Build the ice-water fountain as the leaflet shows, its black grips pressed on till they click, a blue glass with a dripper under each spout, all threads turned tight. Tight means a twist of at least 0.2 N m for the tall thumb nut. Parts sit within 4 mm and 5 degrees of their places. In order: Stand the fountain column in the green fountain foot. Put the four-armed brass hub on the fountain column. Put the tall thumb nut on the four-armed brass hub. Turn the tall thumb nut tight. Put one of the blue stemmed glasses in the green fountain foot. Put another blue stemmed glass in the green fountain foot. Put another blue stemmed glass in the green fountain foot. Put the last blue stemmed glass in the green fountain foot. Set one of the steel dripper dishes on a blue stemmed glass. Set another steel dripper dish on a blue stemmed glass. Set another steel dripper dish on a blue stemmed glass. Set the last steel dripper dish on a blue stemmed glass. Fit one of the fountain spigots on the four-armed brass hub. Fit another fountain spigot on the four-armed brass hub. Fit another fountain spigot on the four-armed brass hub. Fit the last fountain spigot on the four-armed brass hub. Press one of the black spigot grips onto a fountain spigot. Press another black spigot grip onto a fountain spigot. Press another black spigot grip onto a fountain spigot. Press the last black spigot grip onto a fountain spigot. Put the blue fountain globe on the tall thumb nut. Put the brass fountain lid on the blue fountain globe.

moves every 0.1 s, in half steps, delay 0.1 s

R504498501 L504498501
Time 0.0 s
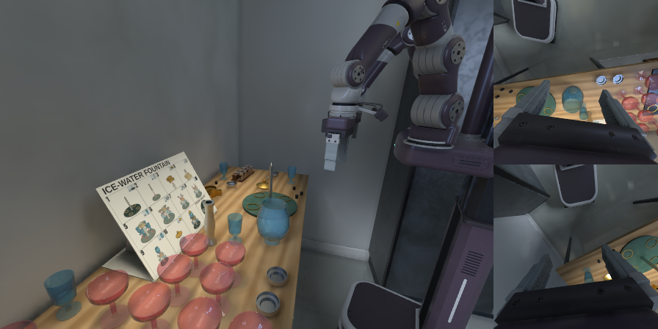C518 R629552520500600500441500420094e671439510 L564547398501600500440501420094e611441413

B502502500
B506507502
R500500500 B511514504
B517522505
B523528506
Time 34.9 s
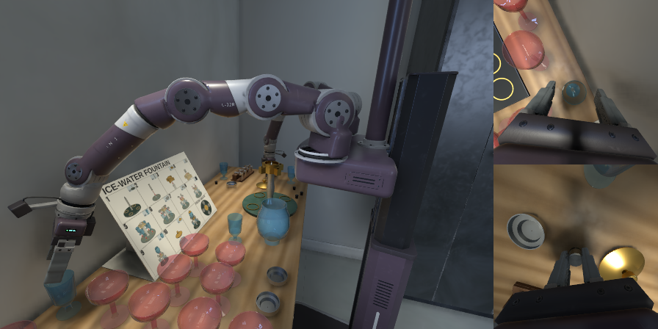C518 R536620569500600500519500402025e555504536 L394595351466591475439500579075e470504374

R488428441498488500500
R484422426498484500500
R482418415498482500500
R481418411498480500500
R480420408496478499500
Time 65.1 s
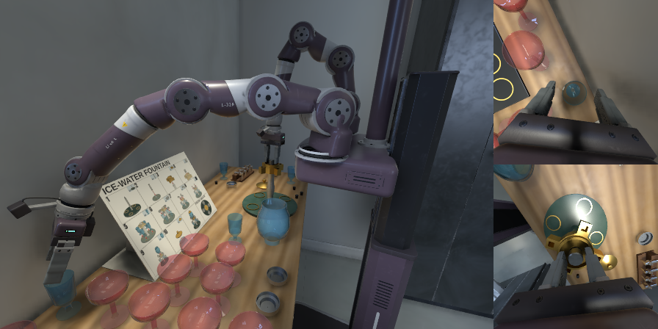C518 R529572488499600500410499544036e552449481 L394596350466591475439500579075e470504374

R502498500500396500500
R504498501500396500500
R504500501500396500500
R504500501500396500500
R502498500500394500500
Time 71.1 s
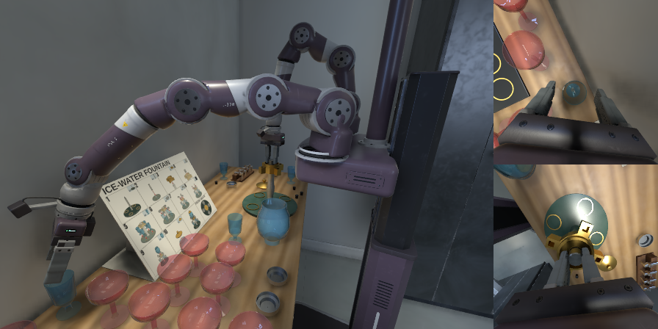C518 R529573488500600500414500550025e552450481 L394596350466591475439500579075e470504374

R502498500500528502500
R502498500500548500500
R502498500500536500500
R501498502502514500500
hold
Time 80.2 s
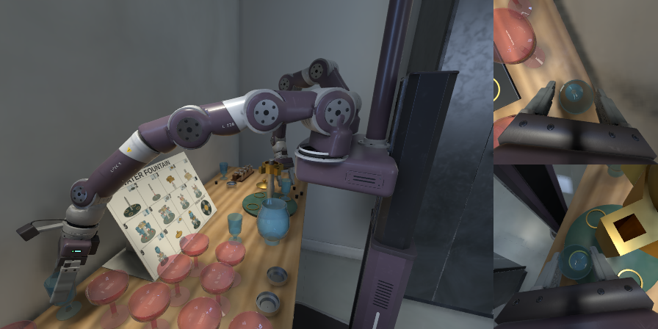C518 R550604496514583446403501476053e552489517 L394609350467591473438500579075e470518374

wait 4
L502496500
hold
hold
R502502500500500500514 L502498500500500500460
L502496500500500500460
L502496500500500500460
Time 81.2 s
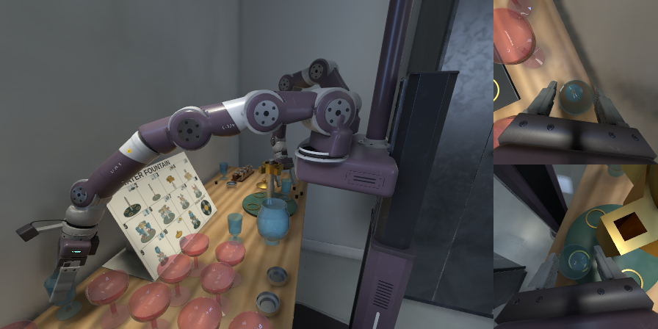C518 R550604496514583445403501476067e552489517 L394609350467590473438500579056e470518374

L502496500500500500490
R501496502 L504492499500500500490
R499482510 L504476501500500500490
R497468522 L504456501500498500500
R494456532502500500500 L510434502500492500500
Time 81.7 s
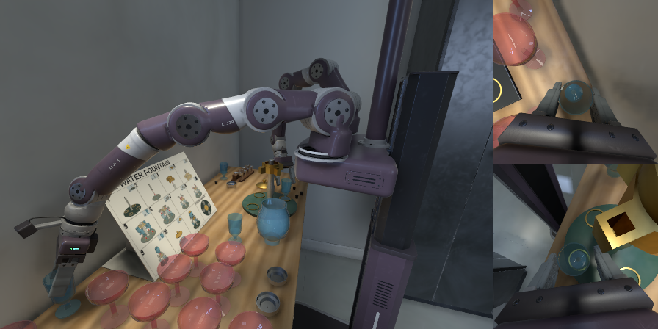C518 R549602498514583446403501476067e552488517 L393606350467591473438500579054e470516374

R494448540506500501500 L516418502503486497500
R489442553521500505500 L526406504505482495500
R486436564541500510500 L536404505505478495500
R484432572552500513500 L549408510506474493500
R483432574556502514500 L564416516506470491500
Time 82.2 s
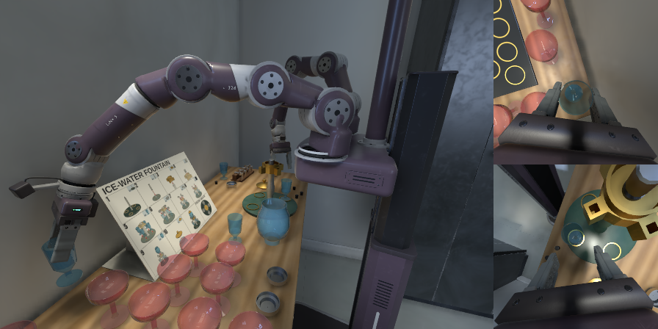C518 R546586512509594466403500477067e557471513 L399583351473592472427499568054e472493375

R483438568548502512500 L579424528508466494500
R485446558535500509500 L592432544508464494500
R491458545521500505500 L597448558508462492500
R494468532510500501500 L594464567510460492500
R498482518 L591480579510458494500
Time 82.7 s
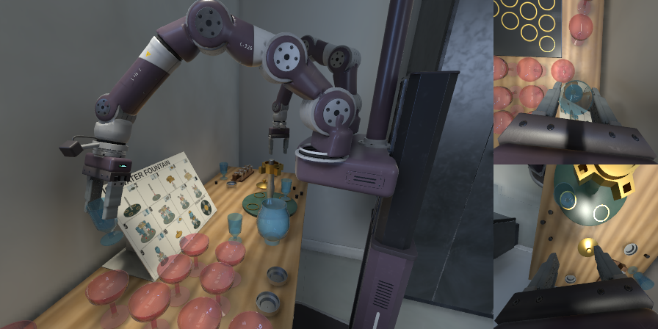C518 R542572527500600499402500478067e565455501 L422566362487595472408499540054e482468381

R500494506 L587490588509456496500
L581498597509454496500
L573506603507452496500
L566512605505452497500
L561516608504452499500
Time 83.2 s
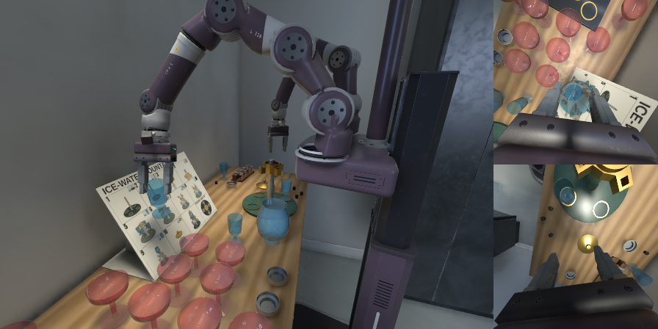C518 R541570529501600500402500478067e566454501 L443565388500597475400499498054e490458393

L559518610502452499500
L556522611502452499500
L554526611500452498500
L555530609499452498500
L556532605497454497500
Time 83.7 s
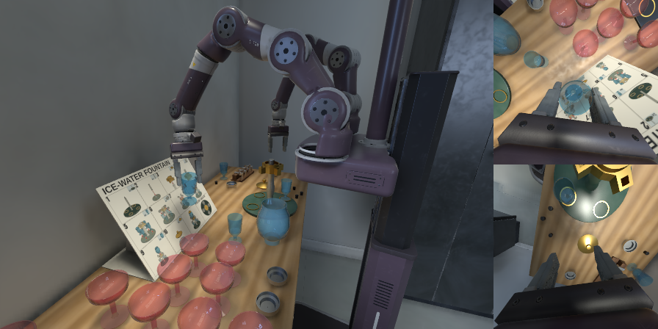C518 R541570529501600500402501478067e566454501 L458571418511597477411499454054e493461410

L558534603495456495500
L563538603496456493500
L568542600496456493500
L572544592498460493500
L577546588498462491500
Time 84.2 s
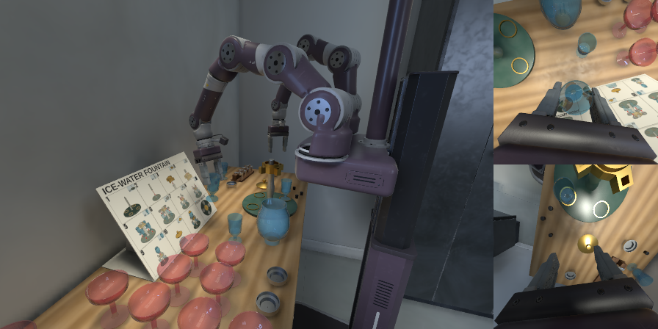C518 R541570529501600500402500478067e566454501 L474581446525594478437498423054e495473428

L582548583498464491500
L584548577498466491500
L584546567498470491500
L579544555500474494500
L569538544501482494500
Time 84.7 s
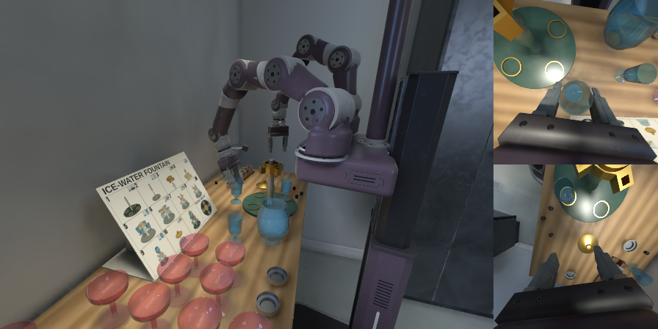C518 R541570529501600500402500478067e566454501 L496594466537591484463498407054e501486442

L558530533501488496500
L544524521500492498500
L531516514
L517508506
hold
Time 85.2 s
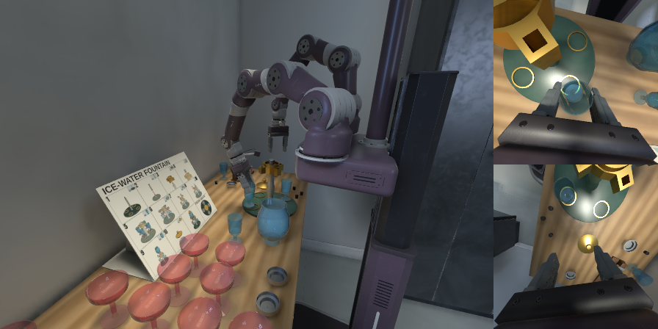C518 R541570529500600500402500478067e566454501 L508601474540591487471499404054e506492449

hold
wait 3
R501498496 L501500496
hold
hold
hold
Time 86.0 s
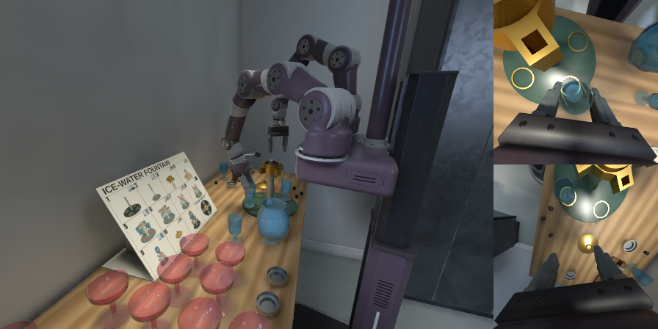C518 R541570529501600499402500478067e566454501 L508602474540591487471499404054e507492449

L510500501
L518502502
L520504503
L516506502
L508508500
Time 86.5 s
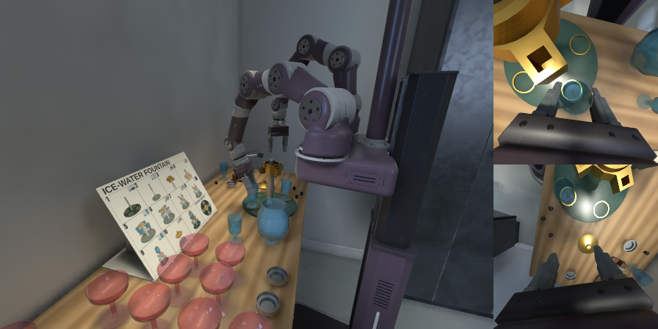C518 R541570529500600499402500478067e566454501 L512603475540591487471499404054e508493450

L502510499
L500506498
hold
L500500498
hold
R499498498 L500500498500500500514
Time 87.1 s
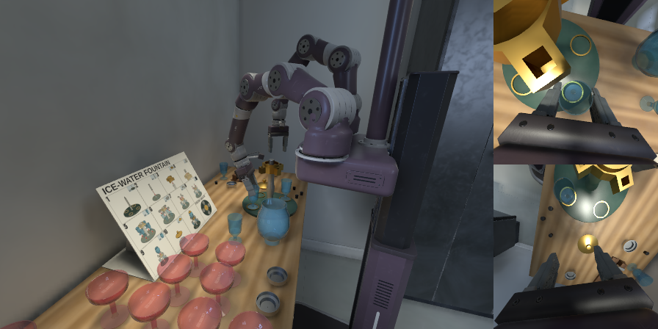C518 R541570529500600500402500478067e566454501 L512605475540591487471499404054e509494450

R481504501498506500500
R463512509494518500500 L499498498
R450518512485542500500 L492482500
R443522512479564501500 L484464500
R441520512475574502500 L475452492
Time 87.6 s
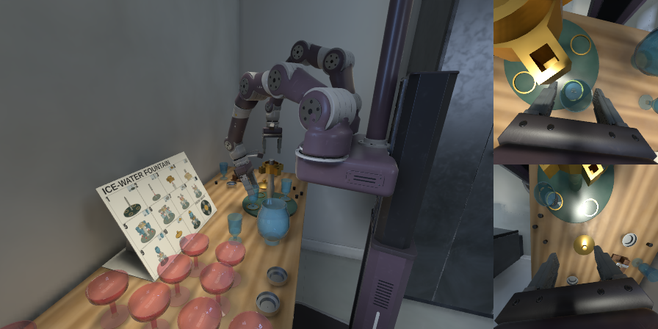C518 R532574531500600491400500501067e561459505 L511602476540591487471499404068e508494450

R444518511474578506500 L468448480501496502500
R444516511476578513500 L460450453501488504500
R439516511479578517500 L453458426500480506500
R439516513481574518500 L447464408502474509500
R438518517485564517500 L443468401501468511500
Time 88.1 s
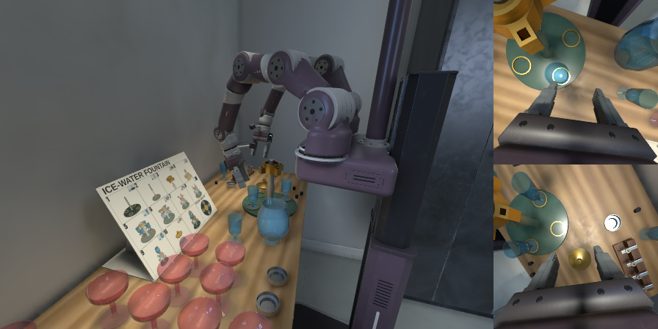C518 R516579535478594475426501567067e556470516 L500590464538592493482500402068e503480441

R449516516493542513500 L442470397499464512500
R462512513496520507500 L442472397499462514500
R480504507499508504500 L444472397496458516500
R494498500 L444474395494456515500
L445476393494458517500
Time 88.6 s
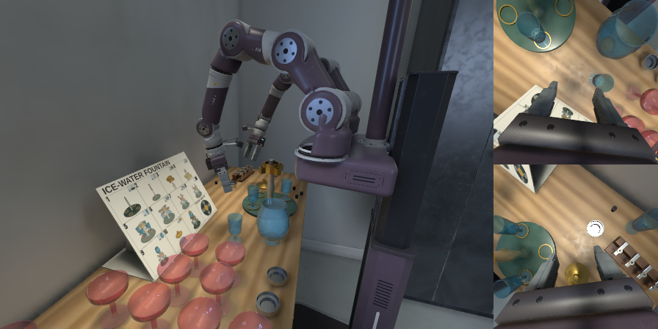C518 R505583539465591476446501584067e553476519 L483582437526596505519500402068e496466419

L443476393494458517500
L443474393492458515500
L443476393490458514500
L443476393488458514500
L445476393489462512500
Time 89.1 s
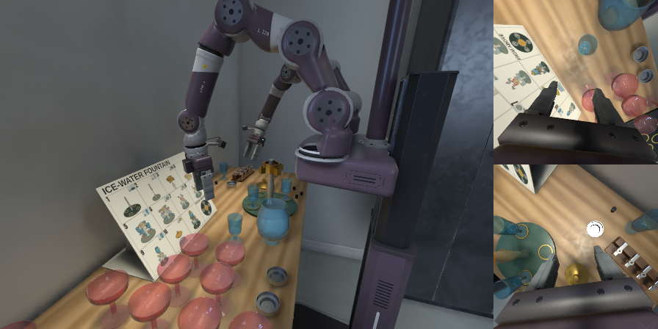C518 R505583539465591477446501584067e553476519 L468576408510599507556500417068e495458398

L448478396489468510500
L452478403492472508500
L459480417492478506500
L466484432493484504500
L474488446495490503500
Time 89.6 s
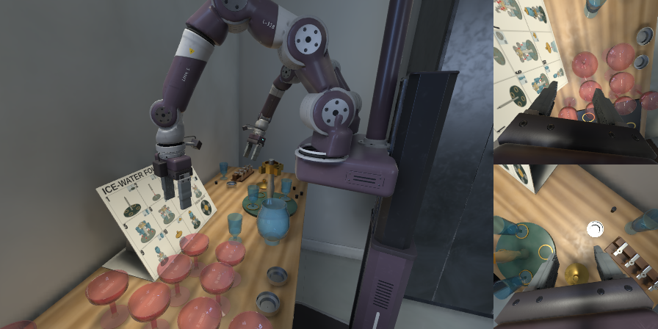C518 R505583539465591477446501584067e553476519 L455570382502600502576500435068e494456384

L483492461
L491494479498498501500
hold
hold
hold
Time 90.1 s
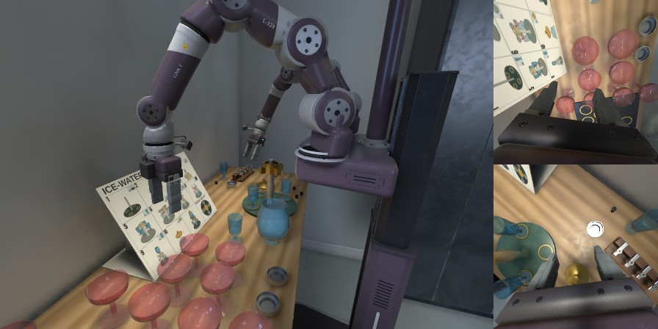C518 R505583539465591477446501584067e553476519 L451569376501600500578500437068e494456380

hold
hold
R504498501
L504498501
R502500500
hold
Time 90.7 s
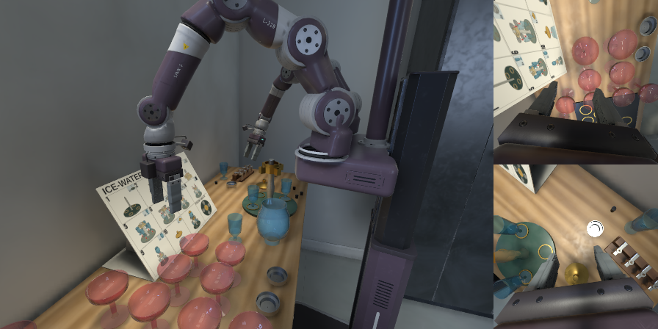C518 R505583539465591477446501584067e553476519 L451569376501600500578500438068e494456380

hold
hold
B499495504
B498487510
B497479517
B496470524
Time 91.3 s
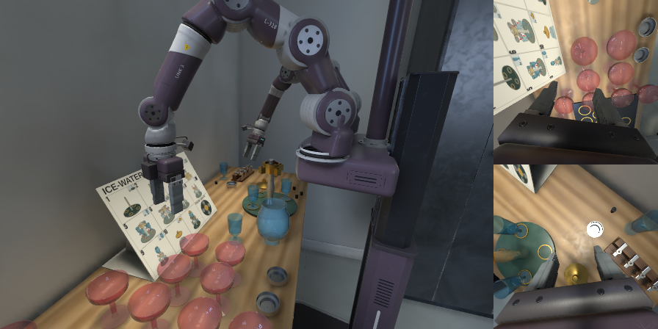C518 R505583539465591477445500584067e554476520 L453569375501600501579500439068e496456381

L505496505 B494462530
B493455536
B493448541
R502498500 B493442546
B493438549
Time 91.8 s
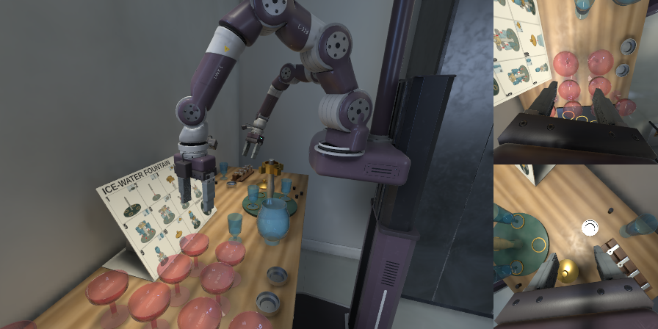C518 R504583547468591472435500576067e554477534 L473569378501600501586500449068e514456389

B492435552
B492433554
B492433554
B492433553
B492434552
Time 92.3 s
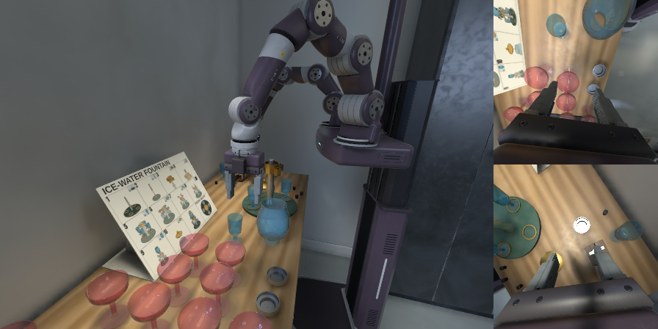C518 R500583559474591466421501562067e552477556 L503569388500600500594500467068e541456406

B492437551
B493441547
B493446543
B494452538
B495459533
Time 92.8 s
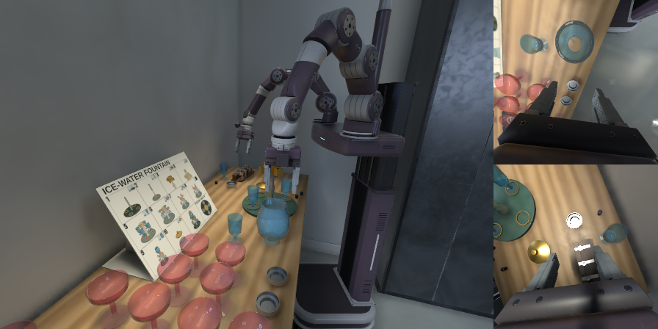C518 R494583570481591462411501546067e545477576 L529569402500600500599500485068e563456426

B495467527
B496475520
B498484513
B499493506
hold
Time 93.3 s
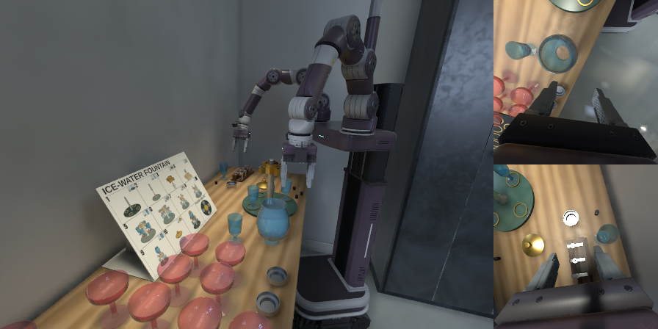C518 R490583575485591460407501538067e541476586 L541568411500600500600500494068e573456438

hold
hold
hold
hold
R483504502500500500507 L480502507502498500507
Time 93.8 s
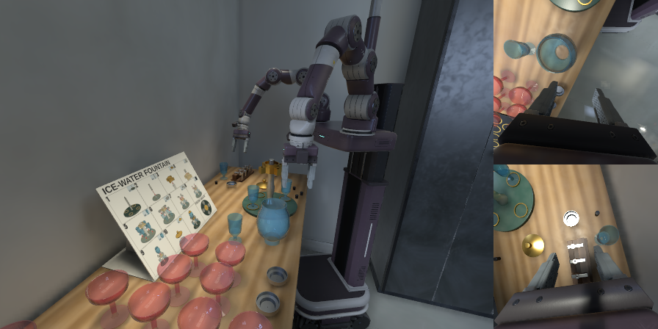C518 R490583574485591461407501537067e541476586 L541569410500600501600500495068e573456438

R463508499 L456506510504494501500
R447514497 L436510515510484501500
R436516498 L423514520516474500500
R432518499 L407518524522462503500
R434522500 L396520527527452507500
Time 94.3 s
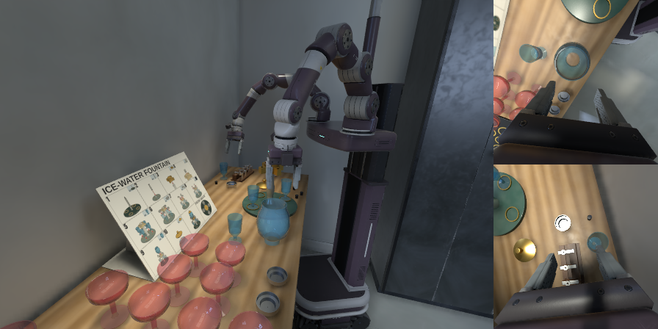C518 R479586574485591461407501537074e535484585 L528571413500600508600499507075e565463437

R447528499499502504500 L394526529530448512500
R461532498 L394532527531448514500
R479532501 L406544522527454515500
R496530501 L421554517521462516500
R502518500 L450560512513474514500
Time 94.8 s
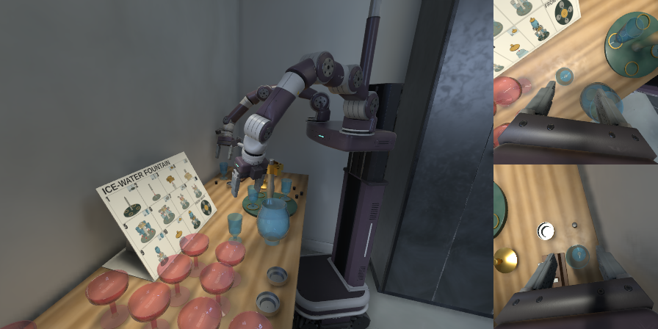C518 R466594573485591460407501538074e529499585 L499580420484594530587499550075e554483433

L476562506506484508500
L494554500503492505500
L500540500
L502522500
hold
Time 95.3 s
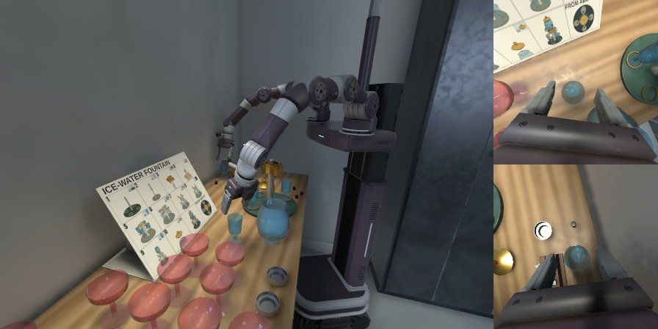C518 R466597573484590461407500538074e528501585 L491595421475591534579499561075e550498431

hold
hold
hold
R504512499
R504526499502498500500
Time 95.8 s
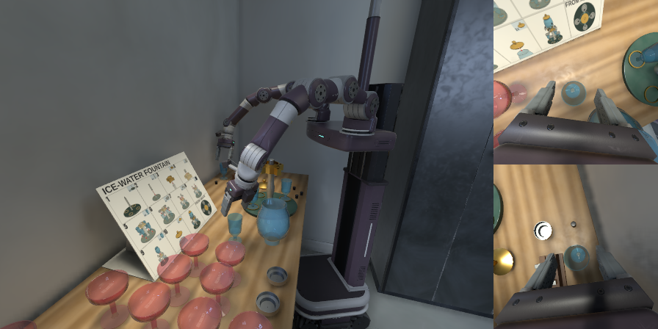C518 R466597573484590461407500538074e528501585 L491596421474591533579500562075e550498431

R502532499
R502530500500500500500
R502530500
R502526500
R502514500
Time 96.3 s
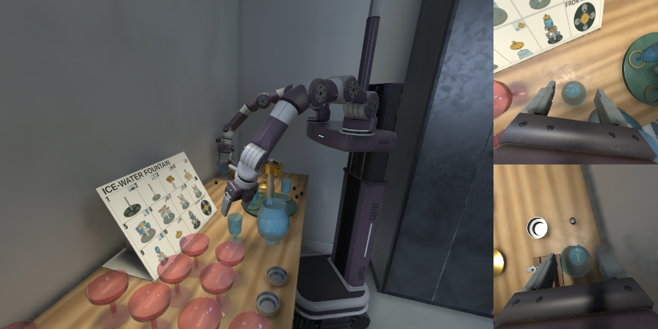C518 R466606573485591461407500537074e528509585 L491596421474591533579500562075e550498431

hold
hold
R504498499500500500460
R504498499500500500460
R502498500500500500460
R502498500500500500490
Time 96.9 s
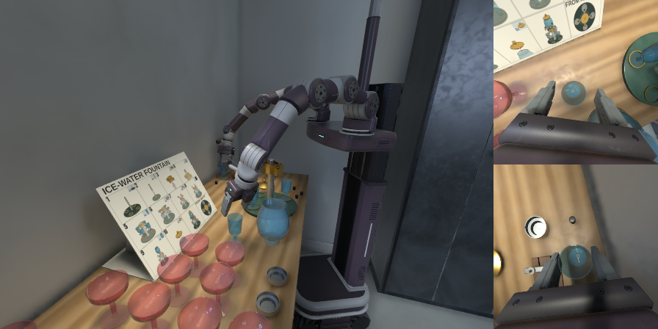C518 R466607573484591461407500537052e528511585 L491596421474591533579500562075e550498431

R502494500500500502490
R503478497500500502490
R503460486500498500500
R507456463500490500500
R514462436500480500500
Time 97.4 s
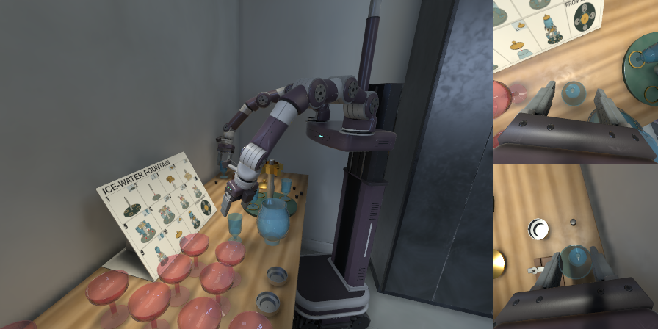C518 R466603572484591461407500537053e528506584 L491596422474591533579500562075e550498431

R526470412500468498500
R540476399500458498500
R557482399499450498500
R568484402499444498500
R581488409498442500500
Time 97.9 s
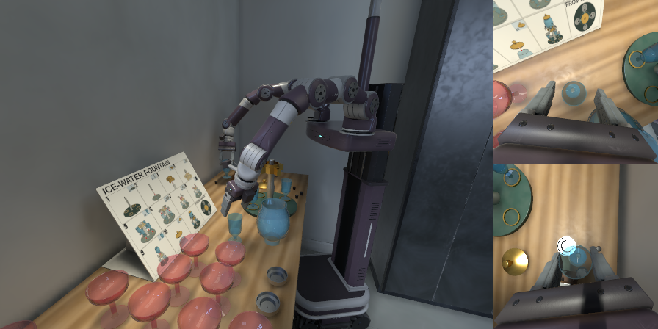C518 R474596548498591459400500505053e528498571 L491596421474591533579500562075e550498431

R589492417498440500500
R595494425499442498500
R600498432500444498500
R598504440500450498500
R592508447499458498500
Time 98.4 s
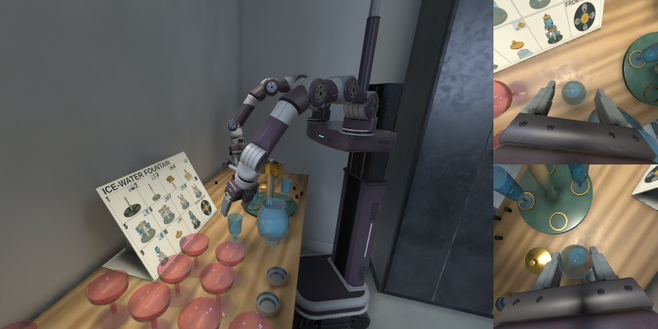C518 R498595525520591464412500452053e532490555 L491596421474591534579500562075e550498431

R576514451499470498500
R558516457500480498500
R540516465
R526516471
R512508485
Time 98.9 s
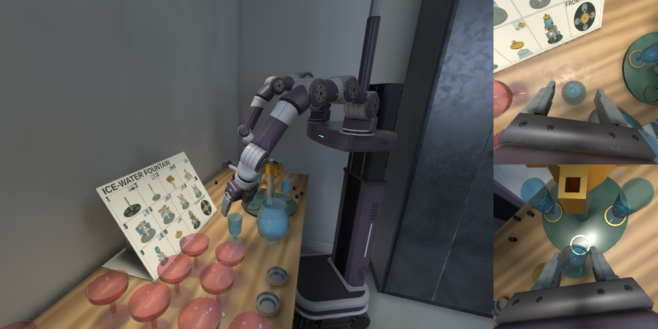C518 R517599511529591471427502432053e537490543 L491596421474591534579500562075e550499431

R505500497
hold
hold
hold
hold
R504500491 L501514502
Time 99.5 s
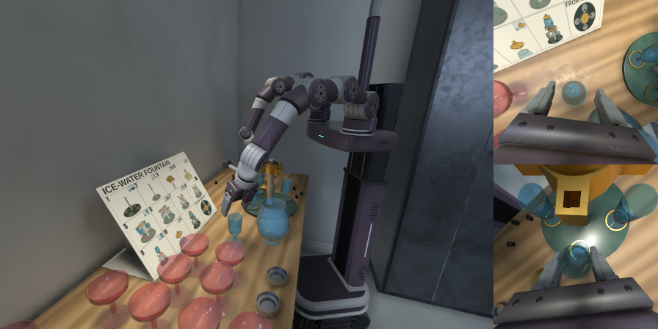C518 R518600509529591471427502432053e538491542 L491596421474591533579500562075e550498431

R506504483 L501530502
R506508485 L501536502
R504510493 L502534500
R502510499 L503532503
R501512502 L503528503498500501500
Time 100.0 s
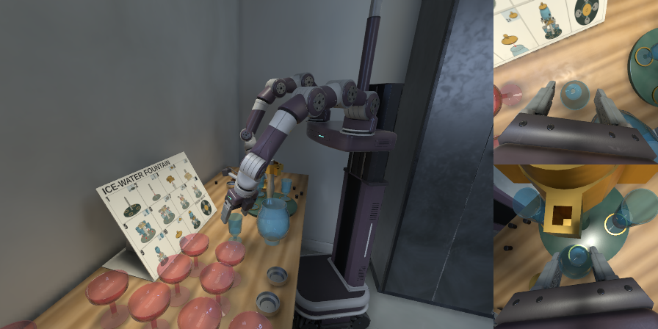C518 R519602506529591471427502432053e538493539 L491604421474591534579499561075e549506431

L501516502
hold
hold
hold
R501502502500498500527 L501498502500500500460
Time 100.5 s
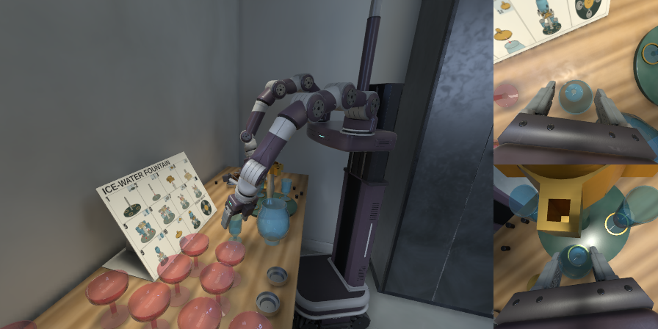C518 R519604506530591470427502432053e538494539 L491608421474591533579501561075e549509431

L501498502500500500460
L501498502500500500460
L503496503500500500490
R503486503 L503486505500500502490
R503468503 L500470508500500502490
